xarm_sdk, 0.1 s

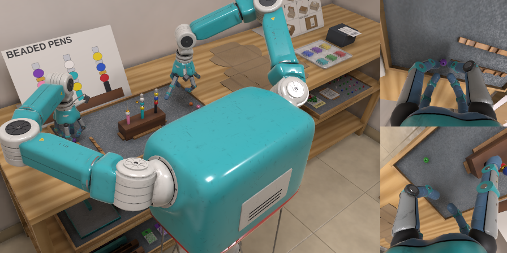R 444 -195 140, 0 0 -100, 98 17 0, 24, tips 0 -19 111, 91 0 113, 0 18 111, -95 0 110. L 548 217 56, -1 -1 -100, -55 -84 2, 25, tips 0 19 123, 18 0 124, 0 -19 124, -18 0 123. Base. Camera -418 564 930, 56 -52 -65, -65 -76 6
right.set_servo_cartesian([443.8, -195.2, 140.0, 179.9, 0.1, 100.0])
right.set_gripper_position(160)
right.move_thumb(0.0, -18.7, 110.8)
right.move_index(90.7, 0.0, 113.3)
right.move_middle(0.0, 18.5, 110.6)
right.move_ring(-95.0, 0.0, 109.7)
left.set_servo_cartesian([548.0, 216.8, 56.0, 179.1, -0.1, -33.2])
left.set_gripper_position(168)
left.move_thumb(0.0, 19.1, 122.8)
left.move_index(18.5, 0.0, 123.6)
left.move_middle(0.0, -19.2, 123.8)
left.move_ring(-18.5, 0.0, 123.3)
base.move(0.0, 0.0, 0.0)

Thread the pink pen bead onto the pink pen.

right.set_servo_cartesian([442.4, -216.7, 116.3, 180.0, 0.1, 90.5])
right.move_index(94.0, 0.0, 110.3)
right.move_middle(0.0, 18.6, 110.5)
right.move_ring(-95.9, 0.0, 109.0)
left.set_servo_cartesian([548.1, 216.7, 56.2, 179.1, -0.1, -33.2])
left.move_index(17.8, 0.0, 123.6)
left.move_middle(0.0, -18.6, 124.0)
left.move_ring(-18.8, 0.0, 123.4)
base.move(-0.2, 0.0, 0.0)
